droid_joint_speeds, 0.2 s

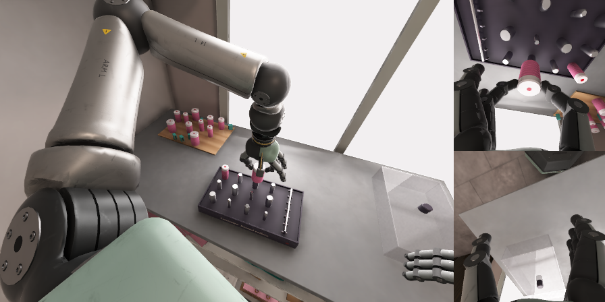R joints 129 48 -124 122 -74 20 69, 453 -253 149, 0 0 -100, 0 100 0, 126, tips 0 -75 145, 23 74 147, 0 74 147, -23 74 147. L joints 128 42 -122 126 -72 8 105, 477 221 148, 19 6 -98, -42 91 -2, 33, tips 0 26 144, 23 -78 145, 0 -24 146, -23 -78 145. Torso joints 638. Base. Head 40 44. Camera 117 53 589, 55 47 -69, 65 -76 0

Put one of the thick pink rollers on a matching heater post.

[0.00, 0.00, 0.00, 0.00, 0.00, 0.00, 0.00, 0.00, 0.000, 0.000, 0.000, 0.000, 0.000, 0.000, 0.000, 0.000, 0.000, 0.000, 0.000, 0.000, -0.02, 0.01, -0.01, 0.05, 0.02, -0.10, 0.04, 0.85, 0.000, 0.000, 0.000, 0.000, 0.000, 0.000, 0.000, 0.000, 0.000, 0.000, 0.000, 0.000, 0.000, 0.000, 0.000, 0.00, 0.00, 0.00]
